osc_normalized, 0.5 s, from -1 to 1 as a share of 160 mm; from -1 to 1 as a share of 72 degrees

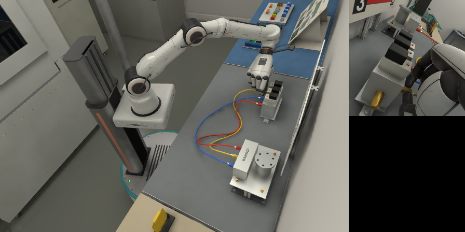R 680 111 52, 5 -25 -97, -35 -91 22, 0, tips 21 52 154, 26 80 158, 9 64 89, -14 61 80, -31 59 72. Base. Camera 544 -840 977, -25 62 -74, 97 19 -16

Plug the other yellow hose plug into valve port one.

[0.000, 0.000, 0.000, 0.000, 0.000, 0.000, 0.88, -0.007, -0.086, 0.021, -0.014, 0.097, 0.014, 0.000, -0.006, 0.019, 0.001, -0.007, 0.017, -0.004, -0.002, 0.007, 0.000, 0.000, 0.000]
